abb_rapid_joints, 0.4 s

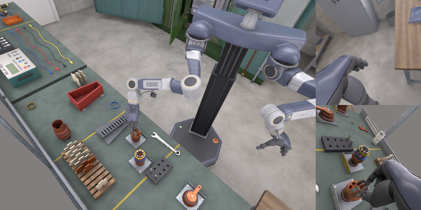R joints -11 82 109 91 -41 -83 -111, 507 -364 139, 7 2 -100, 94 33 7, 4, tips 15 33 124, 16 61 126, 6 44 72, -10 41 63, -22 39 58. L joints 53 94 -93 109 75 -115 158, 410 308 250, 11 -5 -99, 23 -97 7, 96, tips 15 12 123, 21 -106 124, 4 -106 125, -13 -107 122, -28 -104 102. Torso joints 685. Base. Camera 1002 -67 1051, -59 -21 -78, -40 91 6
T_ROB_R: MoveAbsJ [-11.0,82.3,108.7,90.6,-41.2,-83.4,-110.7], vmax, fine, tool0;
T_ROB_R: g_MoveTo 3.9;
T_ROB_R: Set_thumb [15.3,33.4,124.2];
T_ROB_R: Set_index [15.8,61.0,125.7];
T_ROB_R: Set_middle [6.5,43.7,71.9];
T_ROB_R: Set_ring [-10.3,41.1,63.0];
T_ROB_R: Set_little [-22.1,39.4,58.0];
T_ROB_L: MoveAbsJ [53.3,93.8,-93.1,109.0,75.5,-114.6,157.5], vmax, fine, tool0;
T_ROB_L: g_MoveTo 96.0;
T_ROB_L: Set_thumb [15.0,12.0,123.1];
T_ROB_L: Set_index [21.1,-105.7,124.2];
T_ROB_L: Set_middle [4.0,-106.2,125.3];
T_ROB_L: Set_ring [-12.5,-106.9,121.6];
T_ROB_L: Set_little [-28.1,-104.4,102.2];
Set_torso [684.7];
Set_base [0.0,0.0,0.0];

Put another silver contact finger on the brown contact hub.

T_ROB_R: MoveAbsJ [-21.2,85.2,109.6,92.4,-40.5,-70.9,-97.8], vmax, fine, tool0;
T_ROB_R: g_MoveTo 4.4;
T_ROB_R: Set_thumb [15.4,33.2,124.2];
T_ROB_R: Set_index [16.1,60.5,125.7];
T_ROB_R: Set_middle [6.4,44.1,73.4];
T_ROB_R: Set_ring [-10.2,40.0,65.3];
T_ROB_R: Set_little [-20.9,39.4,59.2];
T_ROB_L: MoveAbsJ [53.3,93.8,-93.0,108.9,75.5,-114.7,157.4], vmax, fine, tool0;
Set_base [-0.1,-0.1,0.0];
